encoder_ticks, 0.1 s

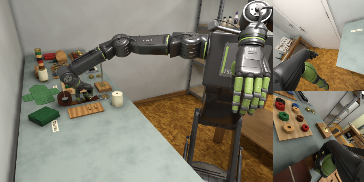R joints 68 86 -101 45 93 -98 149, 144 -738 867, -1 0 -100, -98 22 1, 5, tips 18 32 106, 18 61 108, 7 43 70, -10 41 63, -22 40 57. L joints 115 8 -86 103 79 -95 93, 421 -65 1149, 0 0 -100, -100 0 0, 96, tips 15 12 123, 21 -106 124, 4 -106 125, -13 -107 122, -28 -104 102. Torso joints 432. Base. Camera 941 -175 1400, -85 -28 -45, -32 95 1
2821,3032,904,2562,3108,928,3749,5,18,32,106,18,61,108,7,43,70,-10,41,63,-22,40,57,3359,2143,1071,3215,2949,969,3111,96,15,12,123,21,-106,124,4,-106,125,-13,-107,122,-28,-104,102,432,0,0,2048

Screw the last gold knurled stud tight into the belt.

2822,3037,905,2571,3102,928,3747,4,18,32,106,18,61,108,7,43,71,-10,41,62,-21,40,57,3359,2143,1071,3215,2949,969,3110,96,15,12,123,21,-106,124,4,-106,125,-13,-107,122,-28,-104,102,432,0,0,2048
